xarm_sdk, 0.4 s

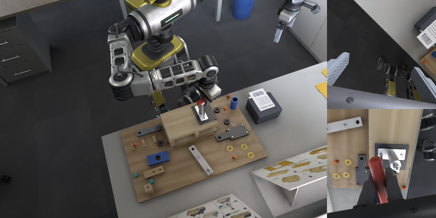R 441 -114 254, 0 0 -100, -100 9 0, 16. L 431 364 310, 1 0 -100, 17 -99 0, 110. Base. Camera 833 -533 1109, -47 27 -84, 62 78 -10
right.set_servo_cartesian([441.1, -113.6, 254.3, 179.8, -0.2, -95.0])
right.set_gripper_position(121)
left.set_servo_cartesian([430.9, 363.6, 309.6, 179.9, -0.4, 9.8])
left.set_gripper_position(850)
base.move(0.0, 0.0, 0.0)

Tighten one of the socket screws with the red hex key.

right.set_servo_cartesian([440.7, -113.6, 258.4, 180.0, -0.2, -48.7])
right.set_gripper_position(89)
left.set_servo_cartesian([430.9, 363.5, 309.6, 179.9, -0.5, 9.8])
